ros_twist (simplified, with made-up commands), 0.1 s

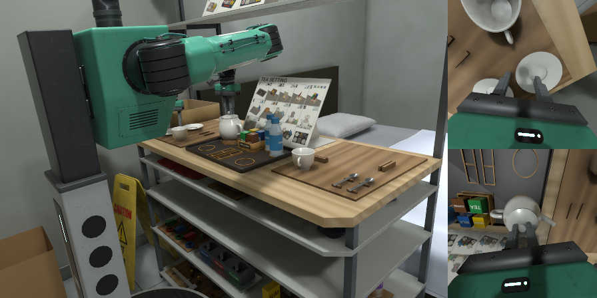R 586 163 145, 1 1 -100, -20 98 1, 17. L 489 497 61, -1 0 -100, -67 74 0, 52. Base. Camera -306 -942 427, 58 76 -30, 78 -63 -8

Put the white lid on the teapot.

right_twist: {linear: {x: 0.000, y: 0.000, z: 0.000}, angular: {x: 0.00, y: 0.00, z: 0.00}}
right_gripper: {position: 0.030}
left_twist: {linear: {x: 0.000, y: 0.000, z: 0.000}, angular: {x: 0.00, y: 0.00, z: 0.00}}
left_gripper: {position: 0.052}
cmd_vel: {linear: {x: 0.000, y: 0.000}, angular: {z: 0.00}}
